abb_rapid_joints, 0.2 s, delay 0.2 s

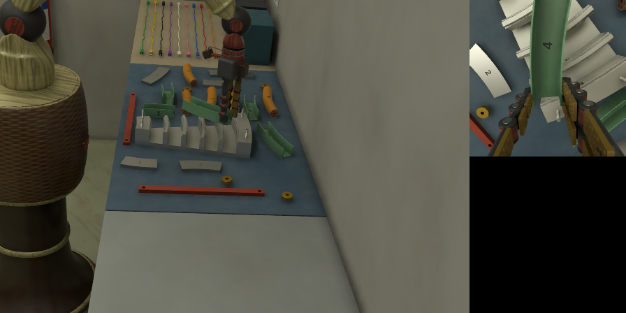R joints 0 24 22 91 -2 44 24, 629 -7 128, 0 -3 -100, 37 93 -3, 38. Torso joints 274. Base. Camera 641 -1599 935, 1 86 -51, 99 4 10
MoveAbsJ [0.0,23.5,21.6,91.1,-2.3,43.7,23.7], vmax, fine, tool0;
g_MoveTo 38.3;
Set_torso [273.6];
Set_base [0.0,0.0,0.0];

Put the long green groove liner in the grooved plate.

MoveAbsJ [-2.7,22.0,22.2,92.9,-3.2,42.9,1.4], vmax, fine, tool0;
g_MoveTo 28.1;
Set_base [0.1,-0.1,0.0];
